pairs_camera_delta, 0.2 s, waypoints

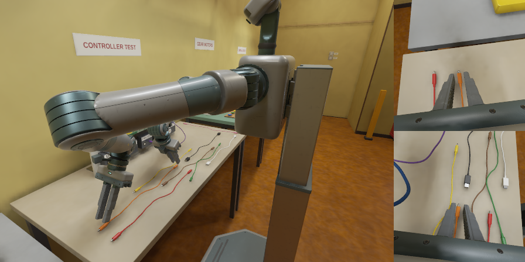R -113 156 1070, 23 66 72, 89 16 -44, 19. L -322 295 695, -23 97 -12, -89 -16 43, 23. Base. Camera 564, 1 -94 -35

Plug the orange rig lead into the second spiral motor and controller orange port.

R: position x=+3 y=+15 z=+14 rotation rx=-0.2 ry=-0.2 rz=+0.2 | L: position x=+0 y=+16 z=+7 rotation rx=+0.3 ry=+0.6 rz=+0.6 | base forward=+0 left=+0 turn_left=+0.0
